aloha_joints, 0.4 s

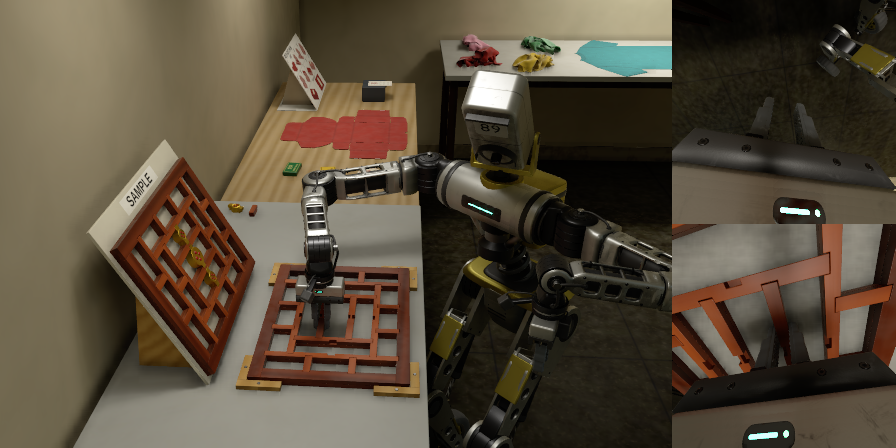R joints 84 37 -89 92 -95 88 10, 481 -161 18, 0 0 -100, 70 -71 0, 15. L joints 91 88 -81 135 97 -97 -19, 289 321 97, 0 0 -100, -92 -40 0, 29. Torso joints 350. Base. Camera 1312 918 1028, -56 -68 -48, -77 64 -2
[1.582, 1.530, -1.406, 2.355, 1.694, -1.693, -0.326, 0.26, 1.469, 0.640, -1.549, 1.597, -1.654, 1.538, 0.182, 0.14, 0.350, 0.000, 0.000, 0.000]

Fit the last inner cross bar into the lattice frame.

[1.583, 1.529, -1.406, 2.354, 1.695, -1.693, -0.326, 0.26, 1.463, 0.639, -1.551, 1.595, -1.659, 1.532, 0.182, 0.26, 0.350, 0.000, 0.000, 0.000]
